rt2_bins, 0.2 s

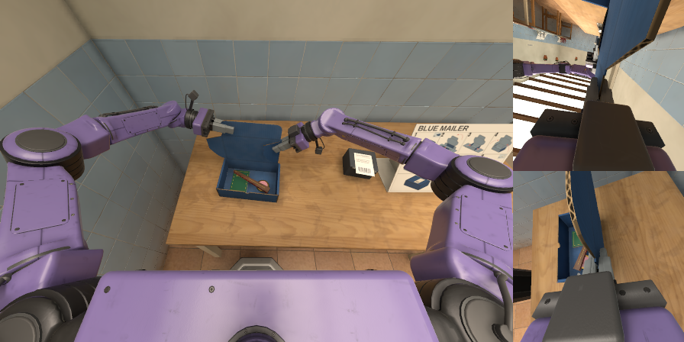R 559 -80 184, 5 76 -64, 99 -10 -4, 8. L 583 92 261, -12 -97 -20, 99 -11 -4, 6. Base. Head 0 57. Camera 120 0 700, 54 0 -84, 0 -100 0

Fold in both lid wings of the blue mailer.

0 128 128 129 128 128 128 255 128 128 128 128 128 128 255 128 128 128 128 128
